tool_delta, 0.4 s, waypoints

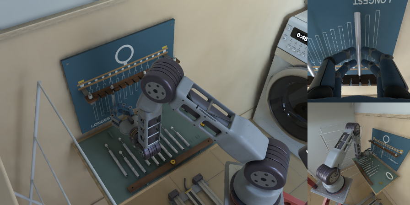R -170 965 907, -57 0 82, -82 -1 -57, 11, tips 19 -14 145, 18 13 145, -18 13 145, -18 -13 145. Base. Camera 1165, -1 71 70, 100 1 0

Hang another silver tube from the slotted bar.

R540430433498556497506t500497502i500504501m500502501r500496501 B500500500
